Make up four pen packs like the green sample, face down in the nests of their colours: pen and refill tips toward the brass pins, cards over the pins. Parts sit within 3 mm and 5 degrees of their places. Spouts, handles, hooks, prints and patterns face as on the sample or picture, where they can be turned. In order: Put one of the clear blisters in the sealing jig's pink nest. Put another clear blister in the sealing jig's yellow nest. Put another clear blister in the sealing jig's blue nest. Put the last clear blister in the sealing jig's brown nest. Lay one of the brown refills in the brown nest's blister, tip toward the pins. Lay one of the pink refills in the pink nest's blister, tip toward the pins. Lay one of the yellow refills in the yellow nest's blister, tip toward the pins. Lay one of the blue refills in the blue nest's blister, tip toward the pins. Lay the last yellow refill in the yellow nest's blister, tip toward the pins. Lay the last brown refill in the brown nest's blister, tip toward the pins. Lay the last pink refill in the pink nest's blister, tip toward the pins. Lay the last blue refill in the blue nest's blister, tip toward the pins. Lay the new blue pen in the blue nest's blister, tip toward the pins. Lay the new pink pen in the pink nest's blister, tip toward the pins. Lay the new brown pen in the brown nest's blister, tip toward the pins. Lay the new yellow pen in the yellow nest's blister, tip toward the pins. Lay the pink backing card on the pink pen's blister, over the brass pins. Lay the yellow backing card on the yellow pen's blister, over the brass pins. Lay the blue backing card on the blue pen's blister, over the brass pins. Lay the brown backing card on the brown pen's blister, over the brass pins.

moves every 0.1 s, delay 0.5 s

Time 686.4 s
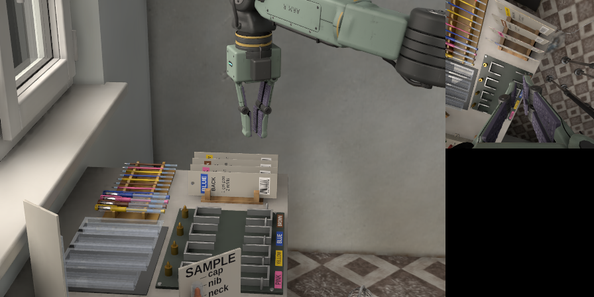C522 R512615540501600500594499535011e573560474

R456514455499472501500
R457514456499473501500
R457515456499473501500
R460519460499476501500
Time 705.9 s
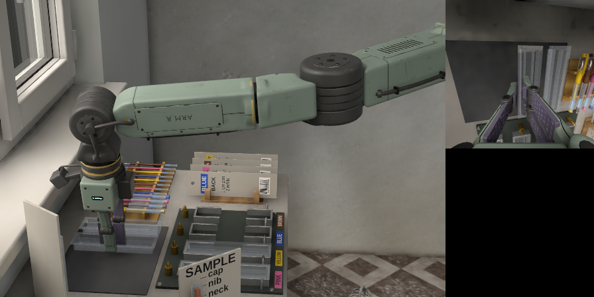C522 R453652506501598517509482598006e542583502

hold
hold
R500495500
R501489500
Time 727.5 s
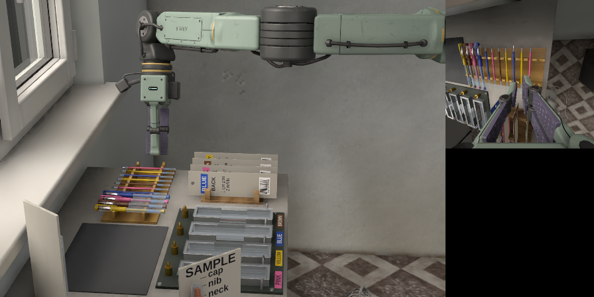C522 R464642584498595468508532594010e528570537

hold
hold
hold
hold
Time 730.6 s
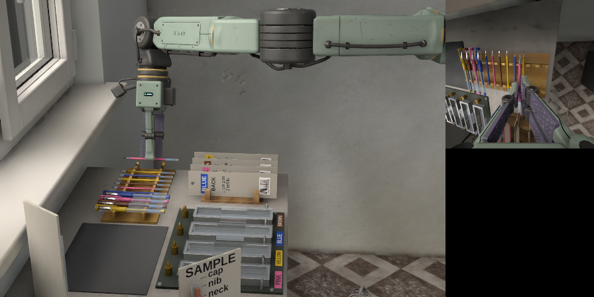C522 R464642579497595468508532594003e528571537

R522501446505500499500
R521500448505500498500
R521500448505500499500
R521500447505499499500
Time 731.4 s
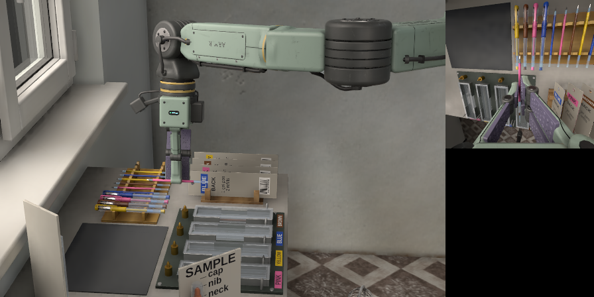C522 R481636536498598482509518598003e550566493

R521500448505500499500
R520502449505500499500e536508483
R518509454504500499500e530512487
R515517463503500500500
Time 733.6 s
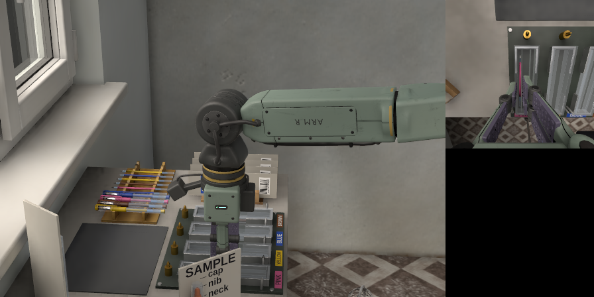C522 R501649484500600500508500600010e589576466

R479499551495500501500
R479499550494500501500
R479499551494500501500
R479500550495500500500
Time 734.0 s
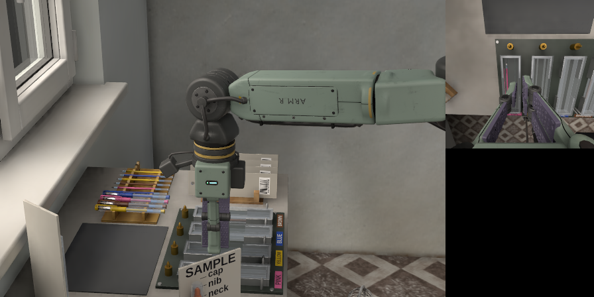C522 R497644495500600496508504600010e584573468

R478499551495500500500e461501533
R478499551495500501500e462503536
R479499551495500501500
R479500551495500501500
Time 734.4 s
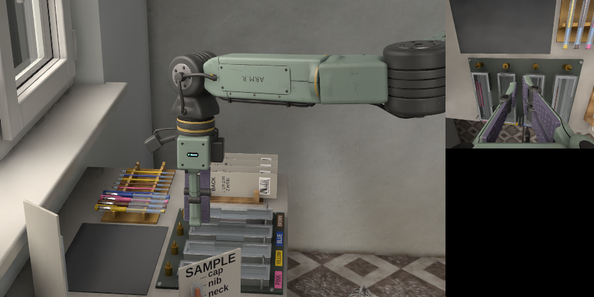C522 R488644516499599488508512599010e568570476

R479500550494500501500
R479499550495501501500
R479500550495501501500
R480502550496500501500
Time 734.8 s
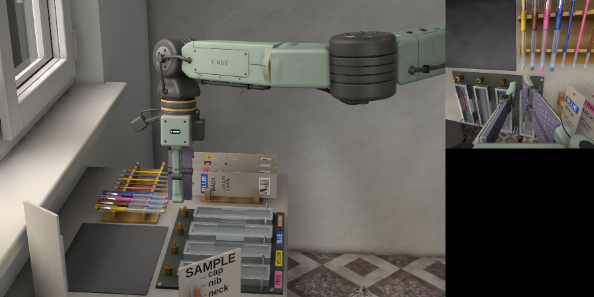C522 R480643537499598480508520598010e551570490

R480503550496500501500
R482503543496500501500
R485504535
R489506522498500501500
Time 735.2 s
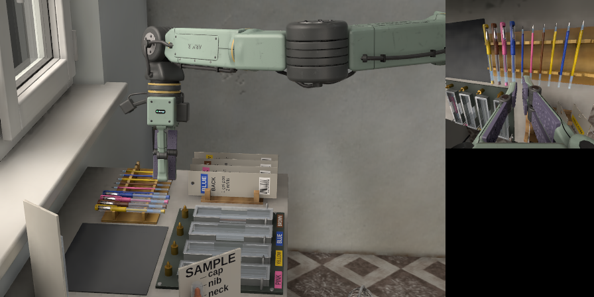C522 R471643558498596473508527596010e537570510

R494509509
R498508501
R499504499
R499501500
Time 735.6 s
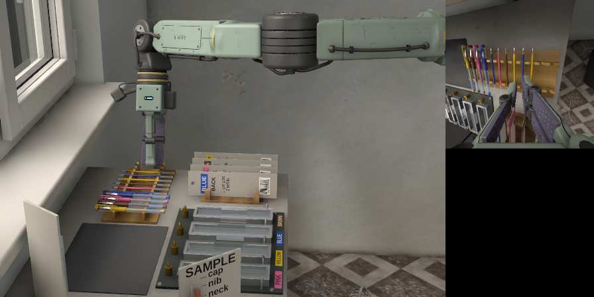C522 R463644578498594467508533594010e529572533

hold
hold
hold
hold
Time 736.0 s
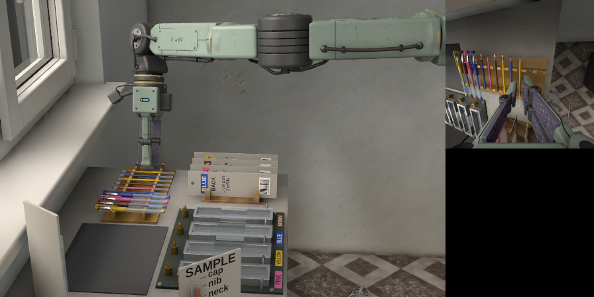C522 R461647582497594465508535594010e528575542

hold
R500503499
R500507497500501500500
R500509497
R500508497
hold
R500502499
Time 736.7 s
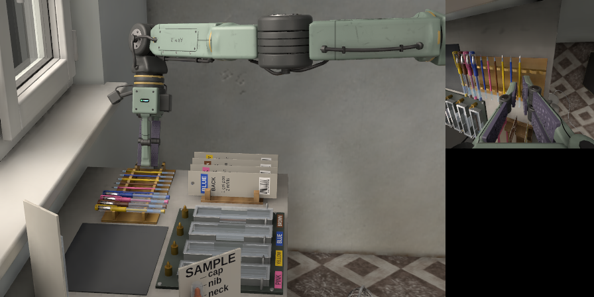C522 R461648582497594466508534594010e528575542

hold
R500500500500500500490
hold
hold
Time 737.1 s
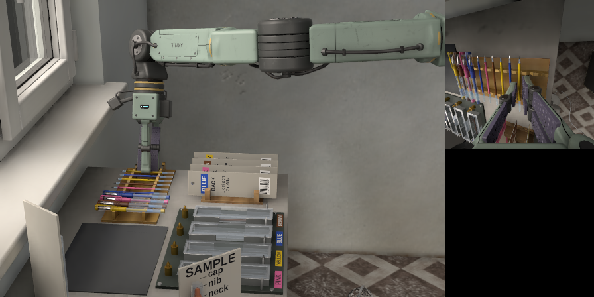C522 R461651580497594466508534594010e528576541

hold
hold
hold
hold
hold
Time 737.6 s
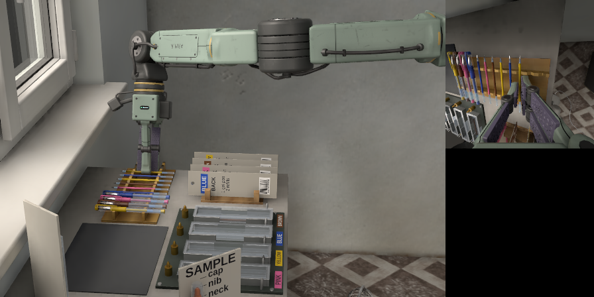C522 R461651580497594466508534594004e528576541

R501497500
R501492500
R503484495501500500500
R507477486502500499500
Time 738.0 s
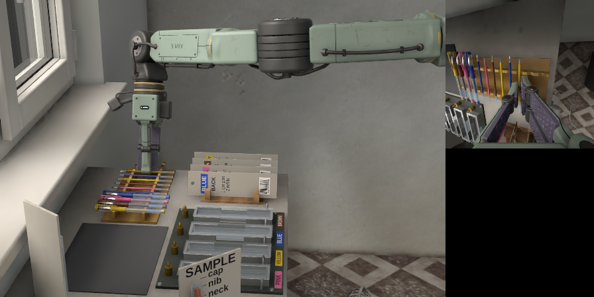C522 R461651580497594466508534594003e528576541

R513472475504500499500
R518474466505500499500
R522479458505499499500
R524489454505499499500
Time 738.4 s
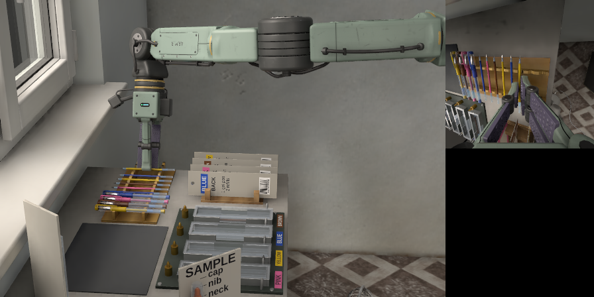C522 R461649580497594466509534594003e528575540

R525497452506500499500
R526500451506500498500e531504446
R525500453506500498500e533505451
R525501452506499499500
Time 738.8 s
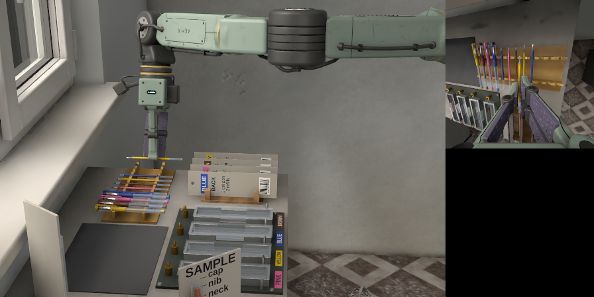C522 R467638569497596471509529595003e531569526

R525501453506500499500
R526501451506500499500
R526500451506500499500
R525500453505499499500
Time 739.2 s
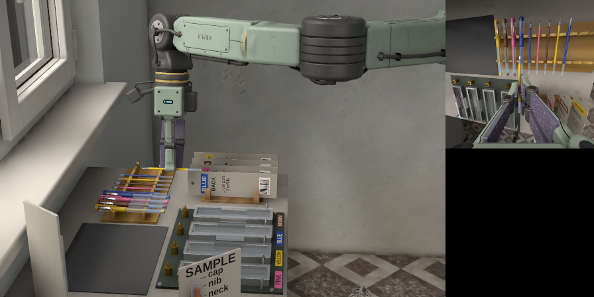C522 R477636549498598479509521597003e542567502

R525500453505500499500
R525501454506500499500
R522506458505500499500
R519515464504500499500
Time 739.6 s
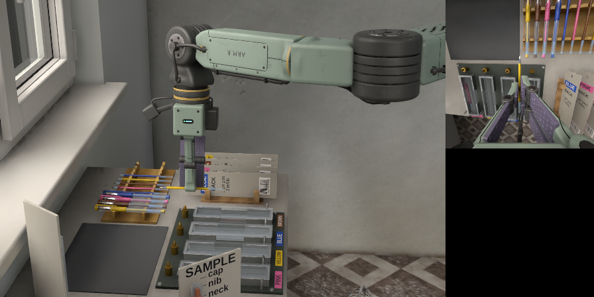C522 R488636529498599488509512599003e558568484

R513522475503500499500
R507525486
R503523495
R501517499
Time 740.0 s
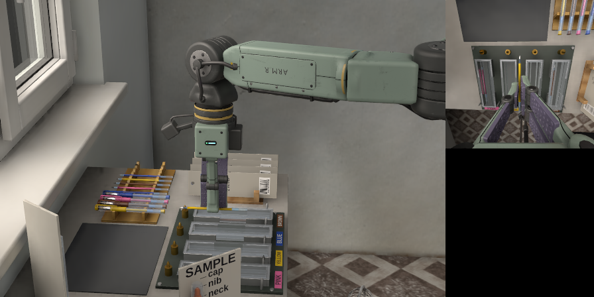C522 R498637509499600496509504600003e576570471

R500510500
R499504500
hold
hold
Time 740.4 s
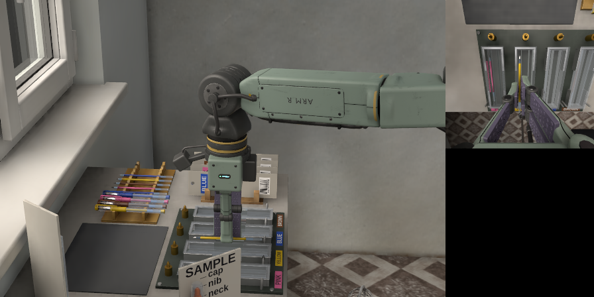C522 R503646500500600500509500600003e586575467

R500500500
hold
hold
R500500500500500500510
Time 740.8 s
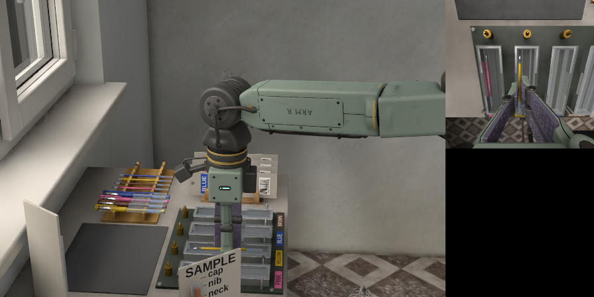C522 R503649500500600500509500600003e586577467

R500500500500500500504
R500497501
R499490502
R494486510499500500500
R487487523497500500500
R480492536495500500500e467496514
R475496545494500501500
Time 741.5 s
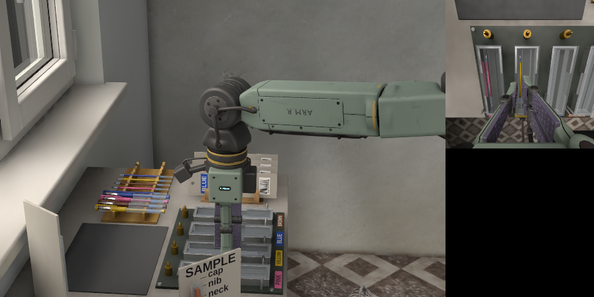C522 R503649500500600500509500600010e586577467

R473498549493500501500
R473498550493500501500
R473499550493500501500
R472500551493500501500
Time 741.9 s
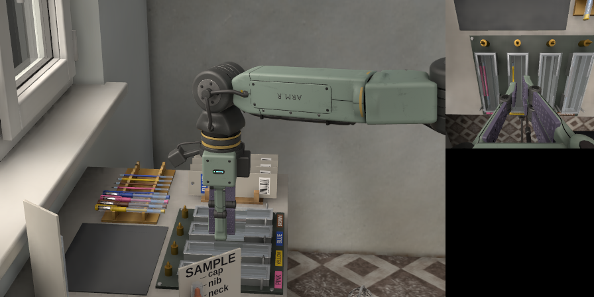C522 R499644507500600497509503600010e582574468

R473499549493500501500
R473499550493500501500
R472499550493500501500
R472500550494500501500
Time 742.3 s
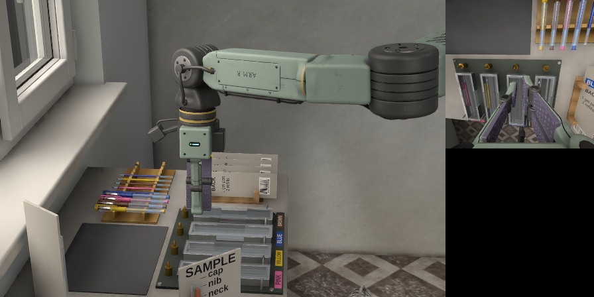C522 R488643527499599487508513599010e563572479

R473500548494500501500
R474501549495501501500
R476503543495501501500
R479505536496500501500
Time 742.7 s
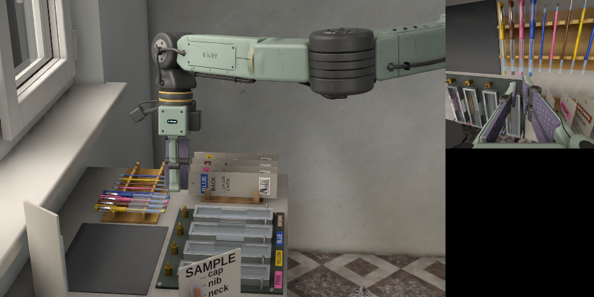C522 R477643548499597477508523597010e545571498

R485507524
R493509509499500501500
R497509501
hold
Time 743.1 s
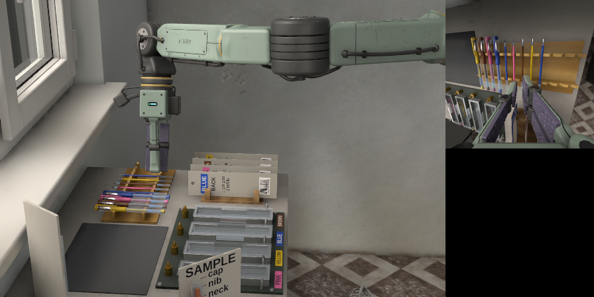C522 R466644569498595469508531595010e532572522

hold
hold
hold
hold
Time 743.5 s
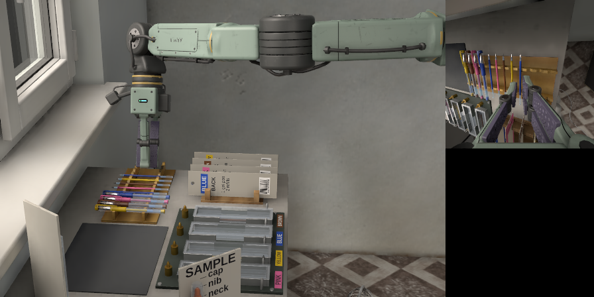C522 R461647577498594466508535594010e528574538

hold
hold
R499505498
R499508497
R500510497
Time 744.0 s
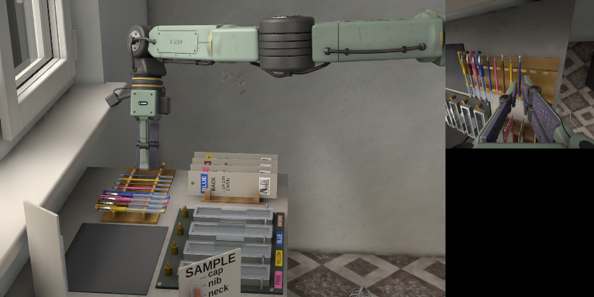C522 R461647577497594466508534594010e528575538

R500508497
hold
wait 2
R500500500500501500490
hold
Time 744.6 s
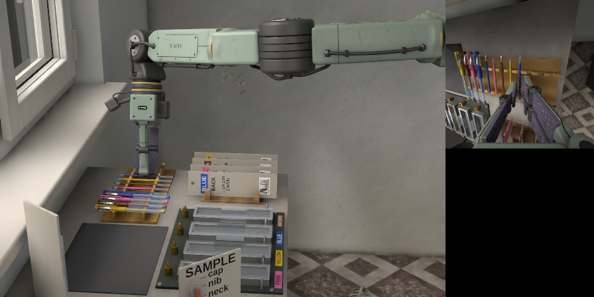C522 R460650576497594466508534594010e528576538

R500500500500500500500
hold
hold
hold
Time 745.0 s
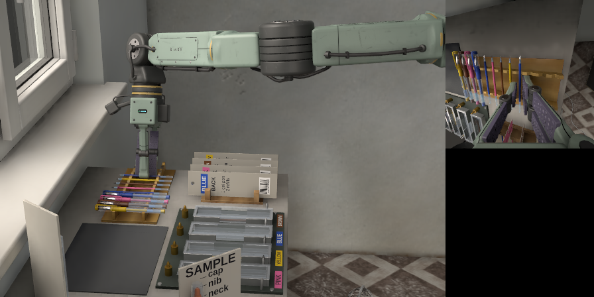C522 R460651576497594466508534594010e528577537

hold
hold
R500497500
R501491500
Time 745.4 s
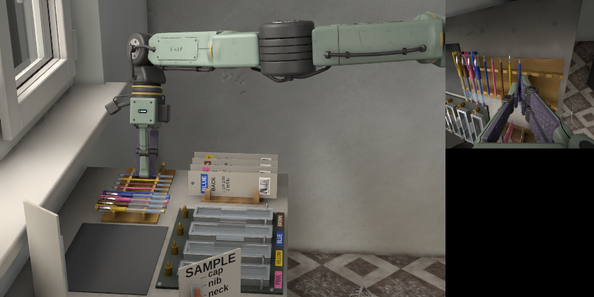C522 R460651576497594466508534594003e528577537

R504481495501500500500
R510471486503500500500
R518469474504500500500
R526475465506500499500e518487445
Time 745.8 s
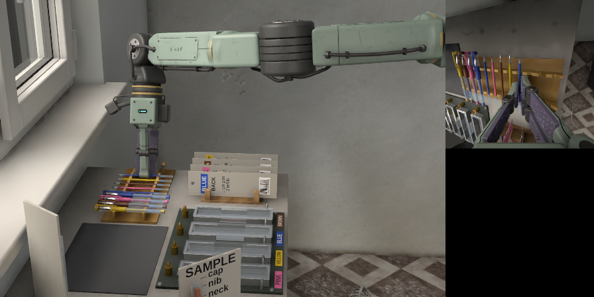C522 R460651576497594466508534594003e528577537

R531484459507499498500e525495439
R533493456508499498500e531499438
R535499454508500498500
R535501454508500498500
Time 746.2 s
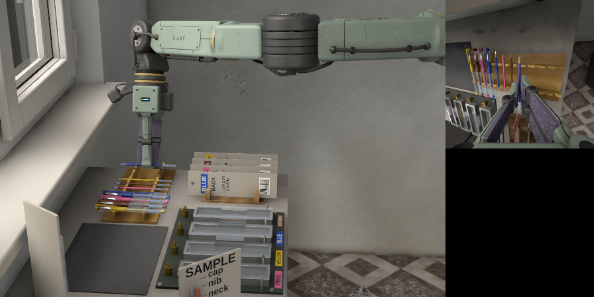C522 R463642572496595468508532594003e529572532

R535501453508500498500
R535500454508500499500
R534501455507499499500
R534501454507499498500
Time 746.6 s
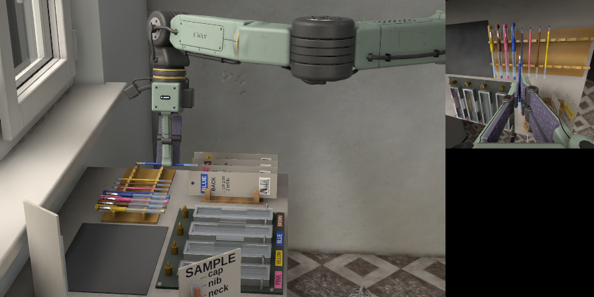C522 R476636555497597478508522597003e539568507

R531505459507500498500
R527513464506500499500
R519521475504500499500
R511526485502500499500
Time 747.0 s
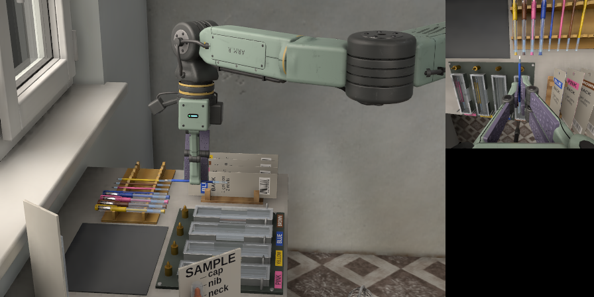C522 R490636535498599489509511599003e556569485

R505525493
R502520498e503514499
R500511500
R500506500
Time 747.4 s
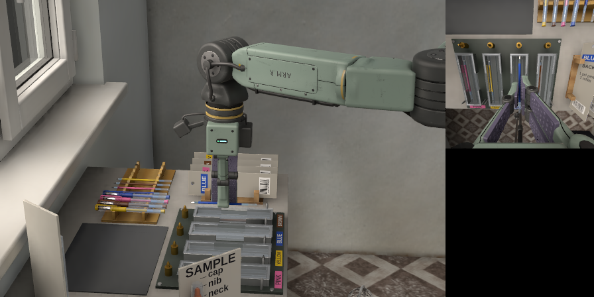C522 R502640519499600498508502600003e576572471

hold
hold
hold
hold
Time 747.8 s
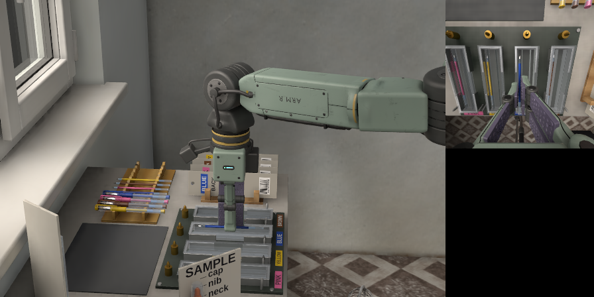C522 R504649516500600500508500600003e581578469

R500500500501500500510
R500500500501500500504
R500496500500500500500
R500491500
R499482501
R497473504
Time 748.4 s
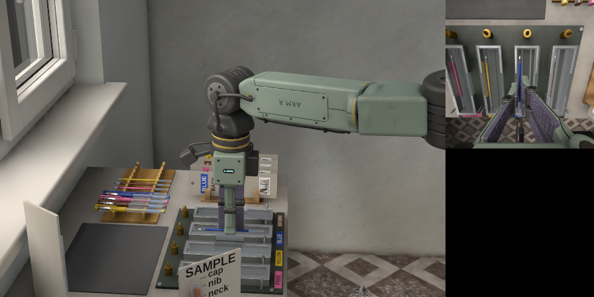C522 R504650516500600499508501600003e581579469

R491472511498500500500
R483480521496500500500
R476490531494500500500
R470496538493500501500
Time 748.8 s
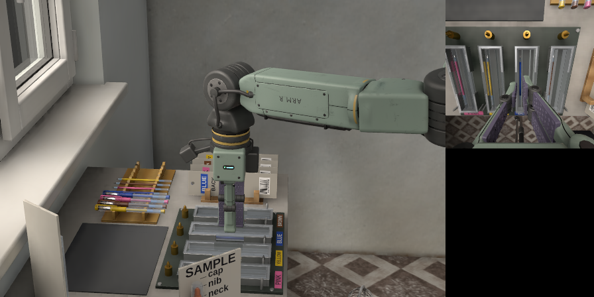C522 R504647516500600500509500600010e581579469

R468499541492500501500
R466500543492500501500
R467500542492500501500
R467500542492500501500
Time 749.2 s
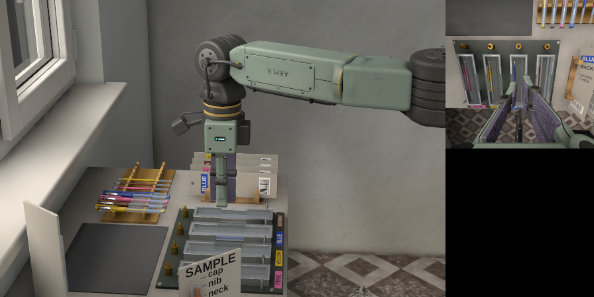C522 R499637523500600496508504600010e575573472

R467501542492500501500
R467502542492500502500
R467506542493501502500
R468510541493501501500
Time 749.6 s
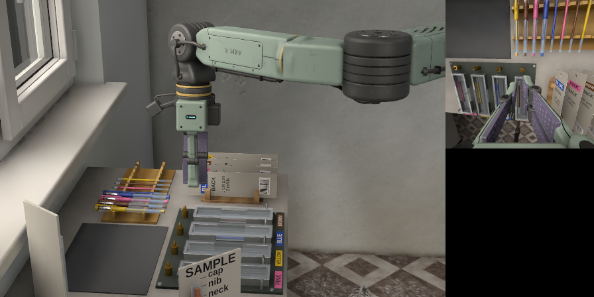C522 R486637540499599485508515599010e555569486

R472515535494500501500
R477518528496500501500
R484519517498500501500
R491516507
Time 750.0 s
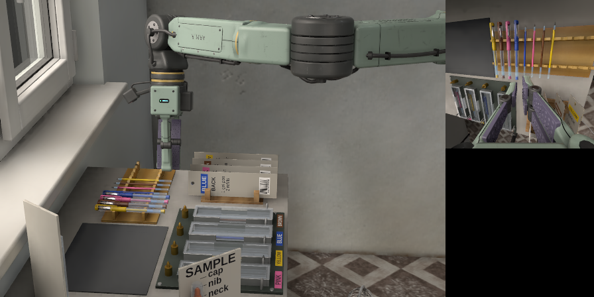C522 R472637558498596474508526596010e539568508

R497510499
R499504498
hold
R500501500
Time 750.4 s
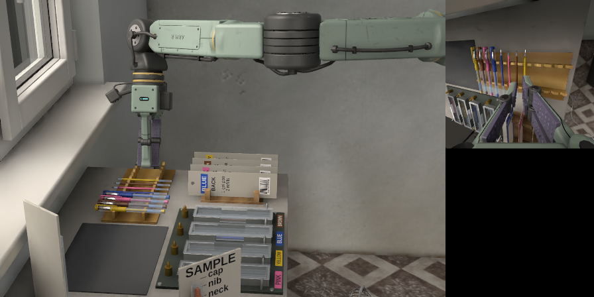C522 R462644572498594467508534594010e530572531

hold
hold
hold
hold
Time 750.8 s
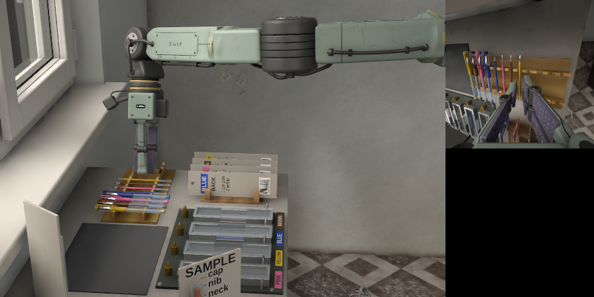C522 R460647572497594466508534594010e529574534

R500504499499500500500
R500507497
R500509497
R499507497
R499505498
hold
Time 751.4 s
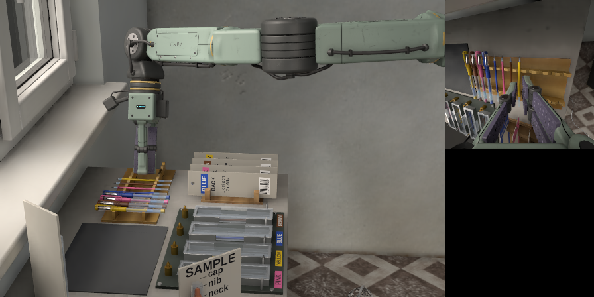C522 R460647572497594466508534594010e529574534

hold
R501500500500500500490
hold
R500500500
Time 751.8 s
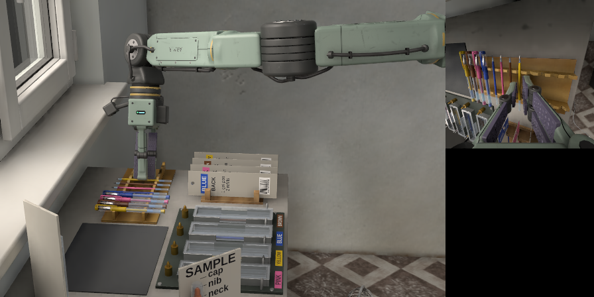C522 R460650571497594465508535593010e529576534

hold
hold
hold
hold
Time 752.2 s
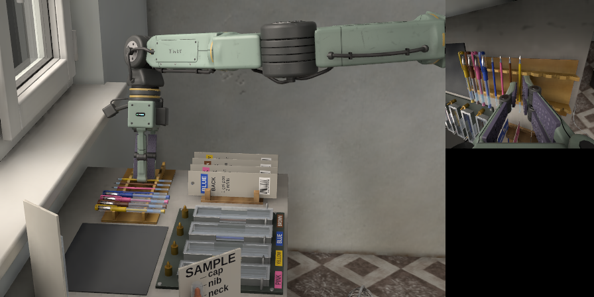C522 R460651571497594466508535594008e529576534

hold
R500499500
R500494500
R502487499
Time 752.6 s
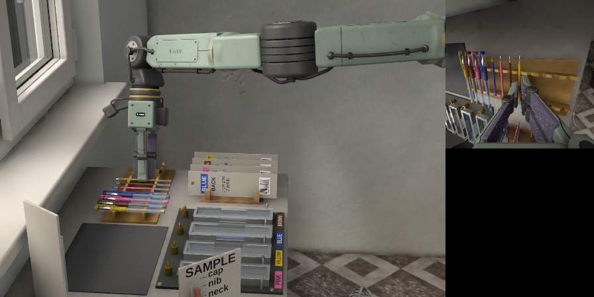C522 R460651571497594466508535593003e529576534

R506479492501500500500
R511473483503500500500
R518472473505500500500e513486457
R524475464506500499500e520490447
